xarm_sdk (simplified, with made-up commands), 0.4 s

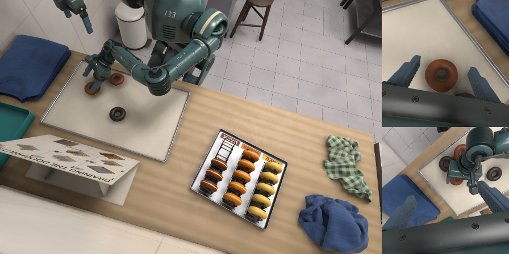R 377 -176 1107, 0 0 -100, 0 100 0, 110. L 466 -135 854, 68 -26 -69, -35 -94 0, 86. Base. Camera 701 555 1738, -37 -19 -91, -62 78 9
right.set_servo_cartesian([377.3, -175.8, 1106.8, 180.0, 0.0, -179.9])
right.set_gripper_position(850)
left.set_servo_cartesian([465.6, -135.1, 854.4, -179.9, -46.7, -20.8])
left.set_gripper_position(665)
base.move(0.0, 0.0, 0.0)

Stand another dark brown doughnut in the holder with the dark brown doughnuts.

right.set_servo_cartesian([377.3, -175.7, 1106.8, 180.0, 0.0, -179.9])
left.set_servo_cartesian([466.2, -134.6, 848.7, -180.6, -46.8, -20.1])
base.move(-0.1, 0.1, 0.0)
